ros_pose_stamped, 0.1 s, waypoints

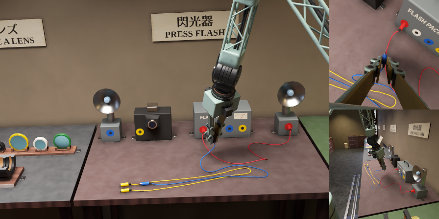R 489 -513 105, 13 -30 -95, -87 -49 3, 14. Camera 642 1063 962, 2 -91 -42, -100 -1 -4
pose: {position: {x: 0.4894, y: -0.5131, z: 0.1048}, orientation: {x: 0.853, y: -0.496, z: 0.132, w: 0.096}}
gripper: {position: 0.0140}

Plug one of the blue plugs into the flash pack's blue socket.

pose: {position: {x: 0.4666, y: -0.5256, z: 0.0984}, orientation: {x: 0.821, y: -0.545, z: 0.127, w: 0.112}}
gripper: {position: 0.0084}
